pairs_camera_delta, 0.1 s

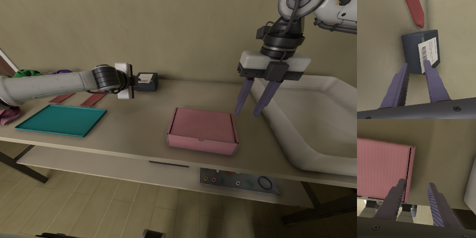R 217 -24 388, 0 73 68, 98 12 -13, 45. L -202 -175 611, 3 -22 98, 1 -98 -22, 30. Base. Head 9 43. Camera 389, 0 -73 -68

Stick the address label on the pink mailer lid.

R: position x=+0 y=+0 z=+0 rotation rx=+0.1 ry=-0.2 rz=+0.1 grip=-18 | L: position x=+3 y=-6 z=+18 rotation rx=+0.5 ry=+0.0 rz=+0.0 | base forward=+0 left=+0 turn_left=+0.0 | head pan=-0.1 tilt=+0.0
